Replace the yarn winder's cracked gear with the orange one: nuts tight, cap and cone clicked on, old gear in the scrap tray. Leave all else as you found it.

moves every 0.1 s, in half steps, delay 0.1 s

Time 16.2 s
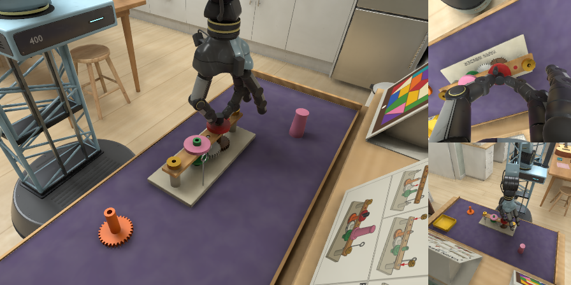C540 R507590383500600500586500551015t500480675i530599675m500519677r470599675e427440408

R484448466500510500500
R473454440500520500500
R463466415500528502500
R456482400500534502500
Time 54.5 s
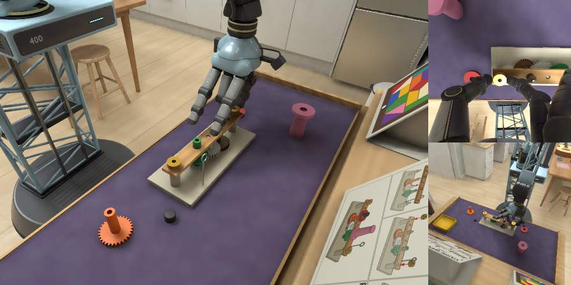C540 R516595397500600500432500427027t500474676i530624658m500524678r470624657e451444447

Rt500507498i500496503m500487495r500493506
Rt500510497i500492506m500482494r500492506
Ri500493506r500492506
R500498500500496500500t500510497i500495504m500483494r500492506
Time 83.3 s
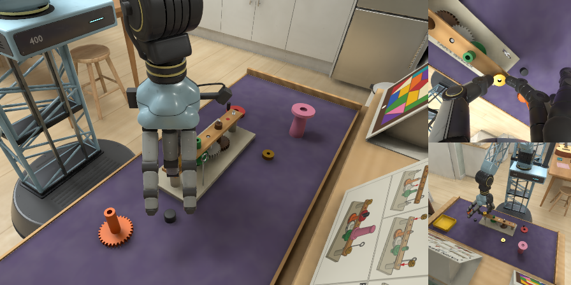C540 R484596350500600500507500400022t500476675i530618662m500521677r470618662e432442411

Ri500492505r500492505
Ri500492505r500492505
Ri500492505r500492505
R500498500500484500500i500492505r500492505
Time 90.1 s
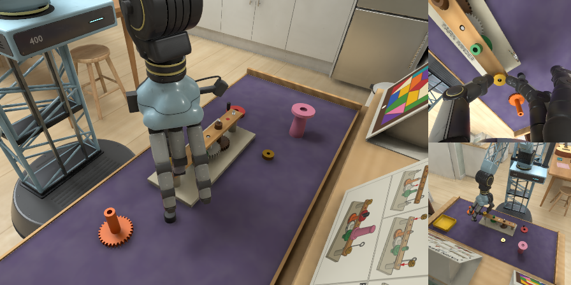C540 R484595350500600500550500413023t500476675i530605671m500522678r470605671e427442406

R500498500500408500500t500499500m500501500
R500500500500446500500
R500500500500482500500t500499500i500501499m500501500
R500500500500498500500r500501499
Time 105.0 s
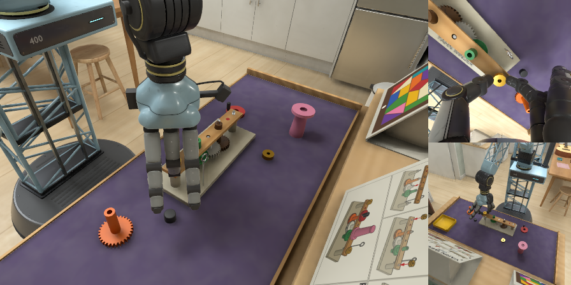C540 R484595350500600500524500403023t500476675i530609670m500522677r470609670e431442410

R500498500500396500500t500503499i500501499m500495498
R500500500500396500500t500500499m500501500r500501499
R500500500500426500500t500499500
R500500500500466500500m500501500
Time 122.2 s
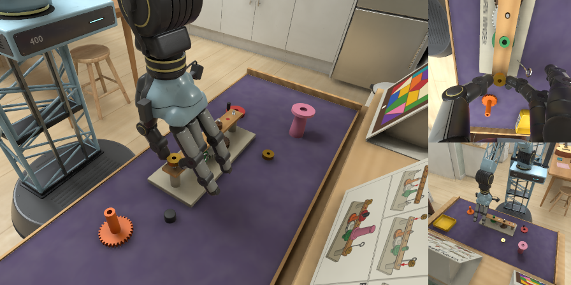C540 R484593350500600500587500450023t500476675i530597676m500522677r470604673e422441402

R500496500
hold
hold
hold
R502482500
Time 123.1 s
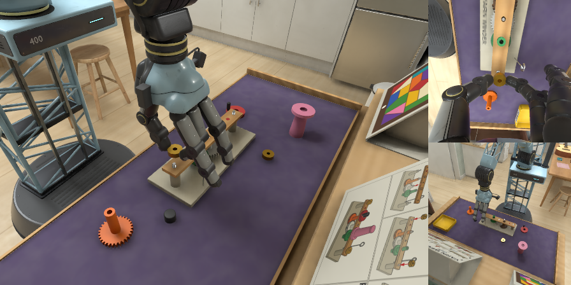C540 R487584349501600500583499445023t500476675i530597676m500522677r470604673e421438407

R574470495500536500500
R580498494502538500500
R580518494502540500500
R578546494500538500500
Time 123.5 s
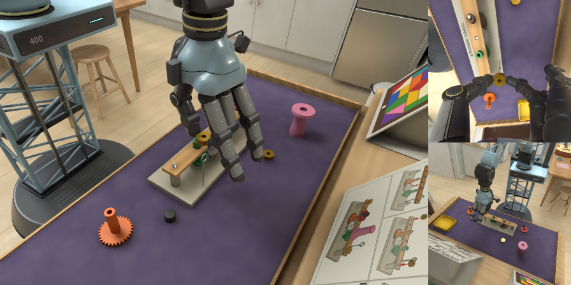C540 R501579348500600500569500428023t500476675i530597676m500522677r470605672e428441408

R572570493498536500500
R558594496500528498500
R540604495500520498500
R522600498500510498500
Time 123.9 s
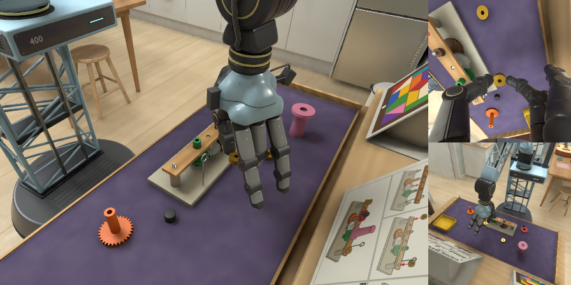C540 R516595347500600501547501412023t500476675i530597676m500522677r470605672e445458404

R512586500498504498500
R502560500498502498500
R498536498t500508498i500499500m500488496r500502498
R498516498t500503499m500496499r500501499
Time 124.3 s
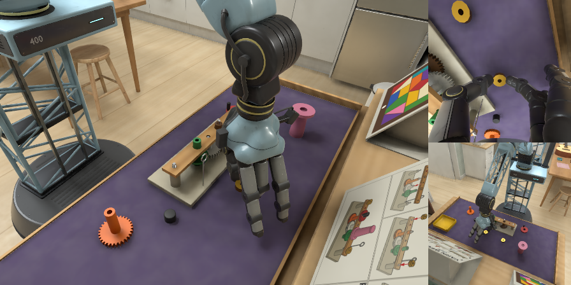C540 R519611347500600500544500410023t500476675i530597676m500522677r470605672e451465401

Rt500499500i500501500m500501500r500501500
Ri500501500
Rt500499500
Rt500499500m500500499
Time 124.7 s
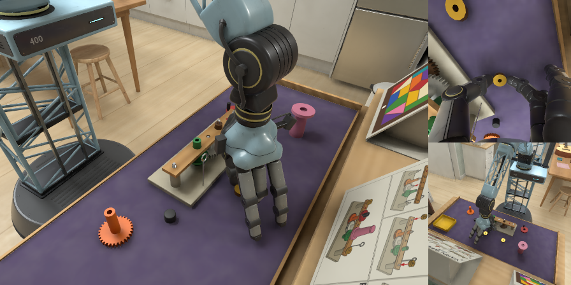C540 R519612347500600500544500410027t500474675i530597676m500524678r470604673e451465401

Rt500497500i500502499m500503500
Rt500496500m500504500
hold
Ri500512493r500510493
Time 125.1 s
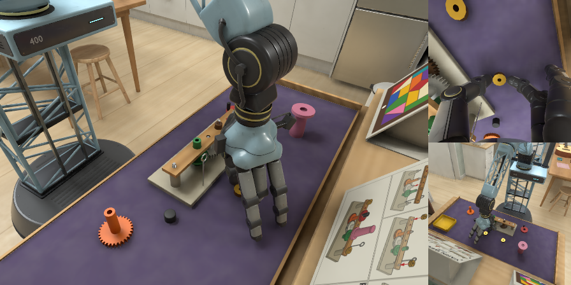C540 R519612347500600500544500410032t500471675i530598675m500527678r470605672e451465401

Ri500516490m500501500r500513491
Rt500499500i500516490r500513491
Ri500514489m500501500r500511491
Ri500511491
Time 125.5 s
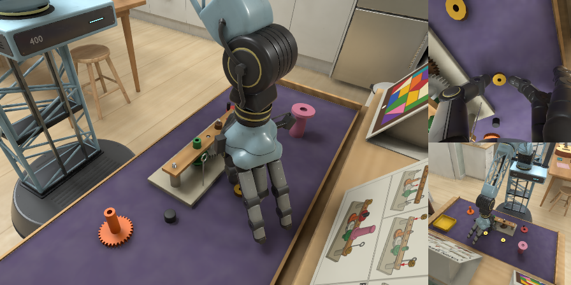C540 R519612347500600500544500410035t500470675i530613666m500528678r470617664e451465401

Ri500505496
R500496500i500506495r500505496
R500482500
R499464504500498500500t500497500i500503497m500502500r500504496
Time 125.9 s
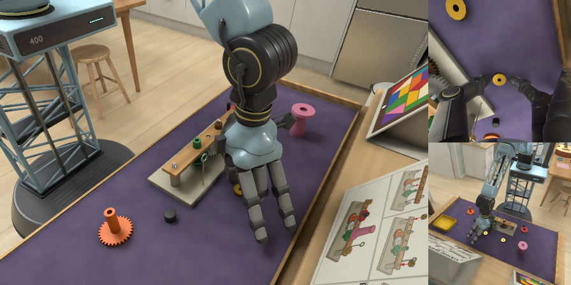C540 R519612347500600500544500410036t500469675i530622660m500529678r470620661e451465401

R489446516500492500500t500494500m500506500
R477436532500482500500t500493500m500506500
R466432551500472500500i500503497
R458436562500466500500
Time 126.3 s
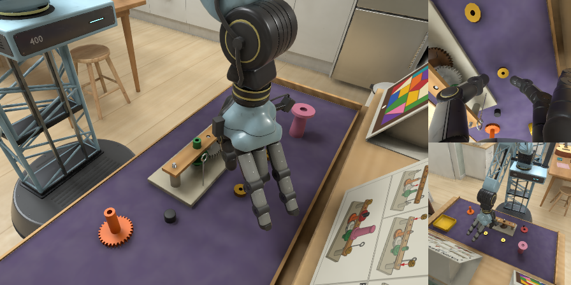C540 R515600351501600499551499414046t500464676i530622660m500534678r470624657e443454406

R453446567500462502500
R451454570502462502500
R453468567502462502500
R458480562500464502500
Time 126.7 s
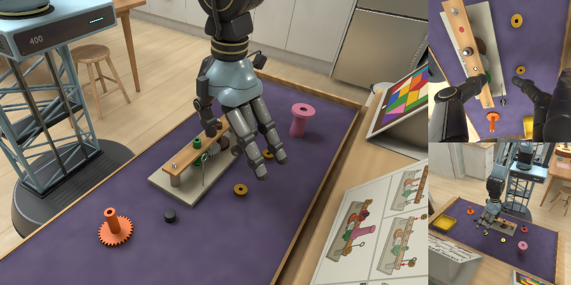C540 R507591363501600499570499428049t500462676i530622659m500535678r470624657e435444412

R470498546500474502500
R483512529502484502500
R492514512
hold
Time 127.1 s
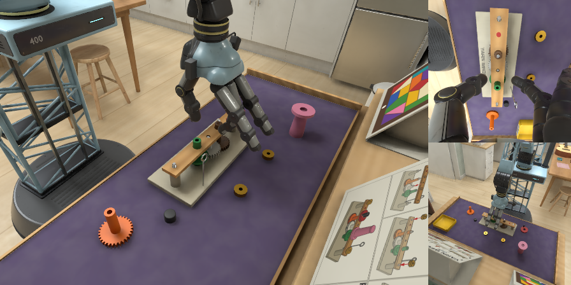C540 R501589373501600499582499443049t500462676i530622659m500535678r470624657e429438416

hold
hold
R500512500t500501500i500503497m500499500
R498526500t500502500i500502498m500497500
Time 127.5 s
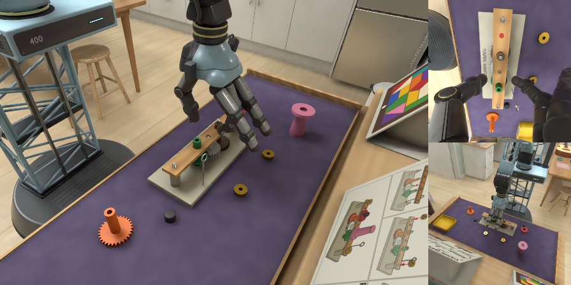C540 R500590374500600500583500444049t500462676i530622659m500535678r470624657e429439415

R498540498t500508499i500500499m500488498r500496504
R500544498t500501500i500503497m500499500r500501500
R500536500i500505496
R500524500i500505496
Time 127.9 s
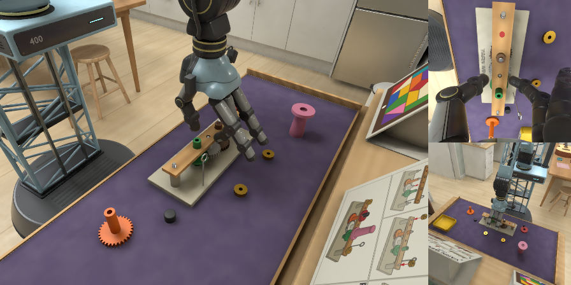C540 R500597374500600500583500444038t500466675i530619662m500528677r470624658e433442413

Ri500505496m500503501
R500502500
Rt500501500i500501499m500499500r500501499
Rt500504500m500495500
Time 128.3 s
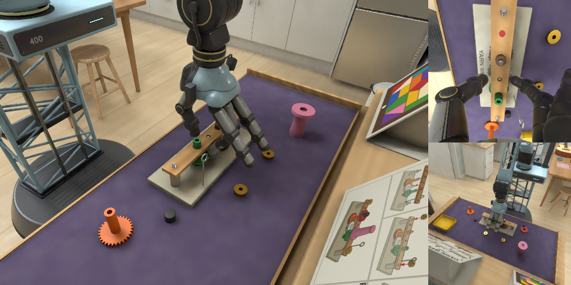C540 R500600374500600500583500444046t500464675i530624657m500533678r470624658e434443412

hold
Rt500504500m500495500
Rt500504500m500495500
Rt500504500
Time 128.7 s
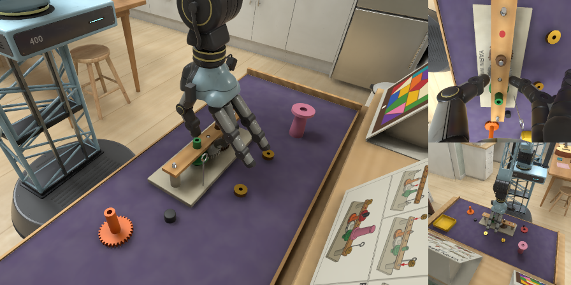C540 R500600374500600500583500444037t500468675i530625657m500528678r470623659e434443412

Rt500504500
Rt500502500i500499501m500495499
Rt500509497i500496504m500484494r500499501
Rt500516495i500493506m500473490r500495504
Rt500518494i500491507m500471488r500491507
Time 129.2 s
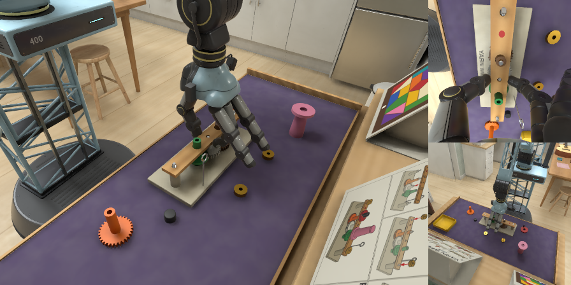C540 R500600374500600500583500444031t500471675i530623659m500525678r470622659e434443412

Rt500518494i500490507r500491507
Rt500518494i500494505r500492506
Ri500498502r500492505
Rm500471489r500492505
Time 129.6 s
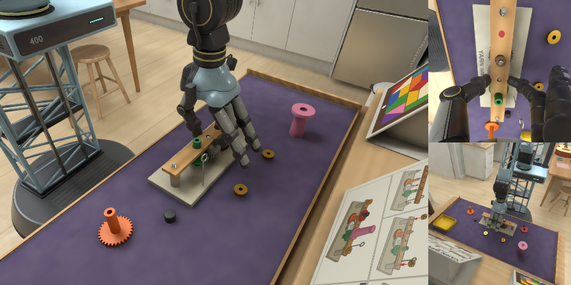C540 R500600374500600500583500444030t500471675i530609670m500525677r470612667e434443412

R500496500i500499500r500493504
R500482500r500492504
R500466500
R502446500t500517494m500473489r500494503
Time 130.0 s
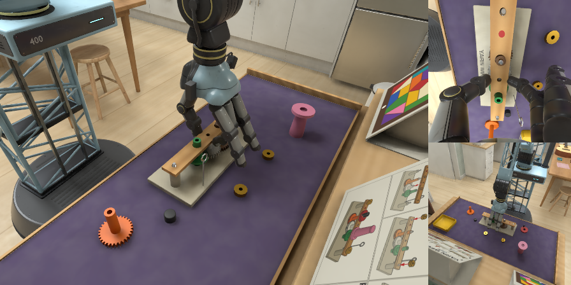C540 R500598374500600500583500444030t500471675i530603673m500524678r470602673e434443412

R508438497t500516495i500505497m500475490r500494503
R526440487t500515495
R548450475m500476491
R575466462e527524481
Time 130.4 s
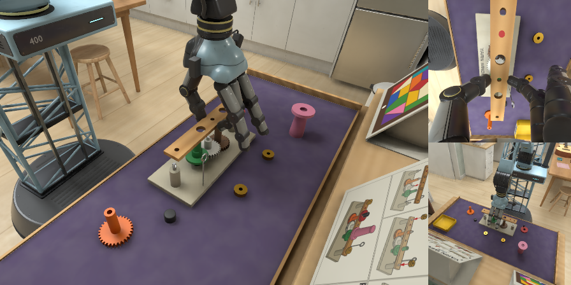C540 R505585371500600500583500444030t500471675i530607671m500524678r470595676e430439415

R589480454e541542470
R597494450e553556466
R597508452
R590524458
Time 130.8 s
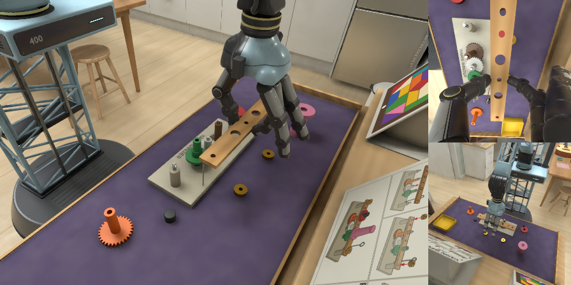C540 R524583361500600501583501444030t500471675i530608671m500524678r470595676e440450409

R577538462498498498500
R550542473
R526536485
R509522494
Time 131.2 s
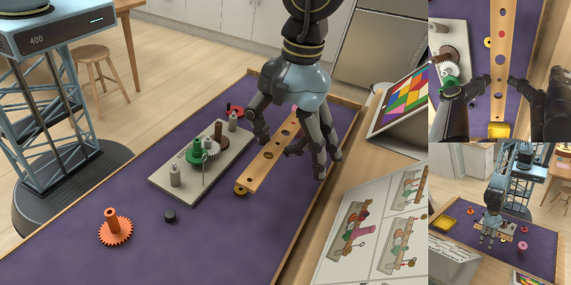C540 R535590356499600500583501445030t500471675i530608671m500525678r470595676e449460405

R502508500500500498500
hold
hold
hold
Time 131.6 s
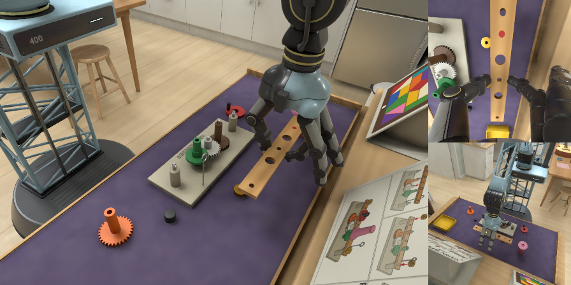C540 R536592356500600500583500445030t500471675i530608671m500524678r470595676e450462404

hold
R492512503
R485526509
R476534516
R469534522
